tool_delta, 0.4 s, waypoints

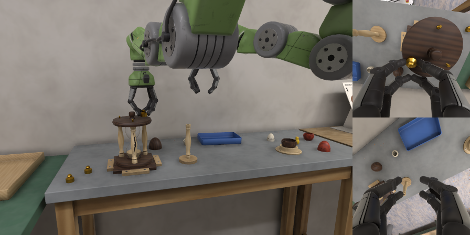R 109 72 919, 0 100 0, 96 0 -29, 37, tips 18 -27 147, 18 26 147, -18 26 147, -18 -26 147. L -127 146 852, 0 100 0, -95 0 -32, 19, tips 18 17 147, 18 -18 147, -18 -7 143, -18 7 143. Base. Camera 334, 0 20 98, 100 1 0

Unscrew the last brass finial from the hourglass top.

R500500500500500500501t500500500i500500500m500500500r500500500 L499496496500500522508t500505500i500496500m500494500r500506500 B500500500
